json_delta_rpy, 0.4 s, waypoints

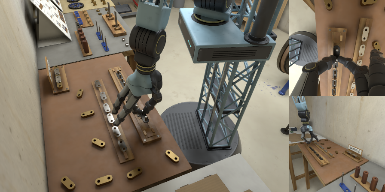R 378 374 78, 7 2 -100, 95 32 7, 3, tips 0 -14 175, 30 108 171, 0 12 177, -30 96 176. Camera 404 949 672, -4 -74 -67, -100 6 -1

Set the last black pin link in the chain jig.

{"arm": {"position": {"x": 0.3, "y": -0.2, "z": -2.9}, "rotation": {"roll": 0.1, "pitch": 1.1, "yaw": -0.3}, "grip": 0.00, "thumb": {"thumb_x": 0.0, "thumb_y": 7.7, "thumb_z": -3.0}, "index": {"index_x": 0.0, "index_y": 0.4, "index_z": -0.7}, "middle": {"middle_x": 0.0, "middle_y": -13.9, "middle_z": -6.0}, "ring": {"ring_x": 0.0, "ring_y": -0.1, "ring_z": 0.1}}}
